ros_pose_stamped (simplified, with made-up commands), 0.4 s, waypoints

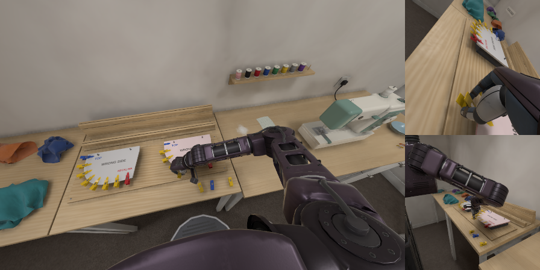R 375 40 57, -1 1 -100, 38 93 0, 6, tips 13 25 105, 13 51 106, 5 37 56, -9 35 50, -18 34 45. Base. Head -12 53. Camera 123 -17 671, 58 -12 -80, -21 -98 0
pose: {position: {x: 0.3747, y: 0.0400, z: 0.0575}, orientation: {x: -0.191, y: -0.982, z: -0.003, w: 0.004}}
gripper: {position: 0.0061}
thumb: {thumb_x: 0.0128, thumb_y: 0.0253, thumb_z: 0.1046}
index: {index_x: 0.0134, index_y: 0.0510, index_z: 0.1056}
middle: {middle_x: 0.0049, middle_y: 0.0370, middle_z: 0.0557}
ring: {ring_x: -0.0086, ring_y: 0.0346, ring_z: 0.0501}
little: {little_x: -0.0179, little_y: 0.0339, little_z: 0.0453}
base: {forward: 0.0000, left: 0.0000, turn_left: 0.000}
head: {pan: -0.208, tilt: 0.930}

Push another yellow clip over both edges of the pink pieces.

pose: {position: {x: 0.3931, y: 0.0336, z: 0.0588}, orientation: {x: -0.195, y: -0.981, z: -0.003, w: 0.010}}
gripper: {position: 0.0000}
thumb: {thumb_x: 0.0135, thumb_y: 0.0314, thumb_z: 0.1032}
index: {index_x: 0.0142, index_y: 0.0450, index_z: 0.1039}
middle: {middle_x: 0.0049, middle_y: 0.0369, middle_z: 0.0555}
ring: {ring_x: -0.0088, ring_y: 0.0348, ring_z: 0.0501}
little: {little_x: -0.0175, little_y: 0.0339, little_z: 0.0453}
base: {forward: 0.0002, left: 0.0005, turn_left: 0.000}
head: {pan: -0.206, tilt: 0.930}
